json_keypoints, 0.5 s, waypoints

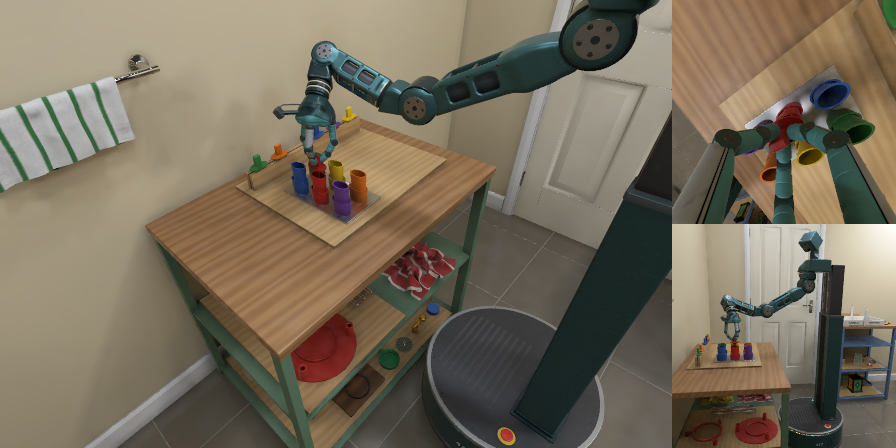R 576 228 152, -6 18 -98, 44 -88 -19, 11, tips 0 -15 151, 11 7 151, -12 7 151. Base. Camera -109 806 679, 56 -52 -65, -71 -70 -6
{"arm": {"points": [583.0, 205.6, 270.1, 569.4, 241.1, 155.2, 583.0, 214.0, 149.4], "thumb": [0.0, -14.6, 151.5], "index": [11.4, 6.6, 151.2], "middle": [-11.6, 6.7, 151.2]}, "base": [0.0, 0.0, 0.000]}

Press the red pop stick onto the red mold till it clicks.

{"arm": {"points": [583.9, 205.6, 240.4, 572.1, 236.5, 124.6, 581.4, 218.6, 120.7], "thumb": [0.0, -4.1, 146.5], "index": [3.3, -0.5, 146.1], "middle": [-1.6, -2.3, 145.3]}, "base": [0.2, 0.0, 0.000]}
